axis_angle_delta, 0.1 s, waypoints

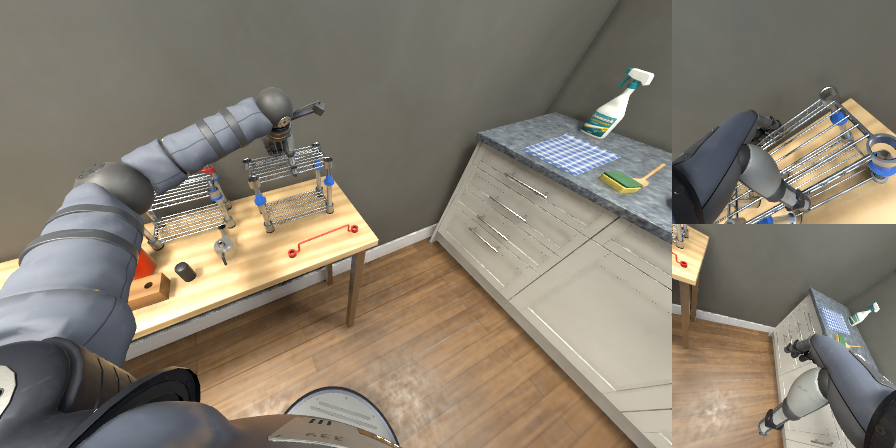R 331 -450 321, 0 0 -100, 99 14 0, 96, tips 15 -12 123, 21 106 124, 4 106 125, -13 107 122, -28 104 102. L 670 297 204, 5 -4 -100, -80 -60 -2, 96, tips 16 13 122, 20 -103 125, 4 -100 126, -13 -100 122, -27 -96 106. Camera 128 19 573, 66 16 -74, 24 -97 0

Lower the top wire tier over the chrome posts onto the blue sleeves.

right position: 0.0 0.0 0.1
left position: 0.0 0.0 -2.0; rotation: -0.91 -0.19 -0.38 1.4; gripper: 8.4; thumb: -0.3 -5.2 -0.1; index: -0.1 3.6 0.3; middle: 0.1 2.7 -0.3; ring: 0.2 1.1 0.2; little: 0.0 0.1 0.0
